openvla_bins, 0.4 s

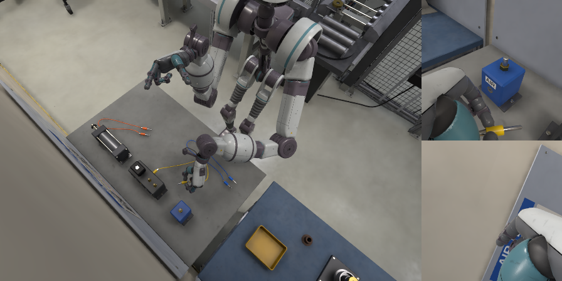R -152 -201 831, 10 85 -52, -99 12 1, 85, tips 21 -14 152, 22 129 153, 8 55 93. L -127 215 1201, -59 38 72, -33 -92 22, 0, tips 25 -42 133, 27 -69 135, 9 -55 78. Base. Camera 2110, 5 -44 -90

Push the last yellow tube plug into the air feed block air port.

128 128 128 128 128 128 183 128 128 128 128 128 128 128 128 128 160 134 124 150 96 85 1 128 127 127 128 128 128 128 128 128 128 128 128
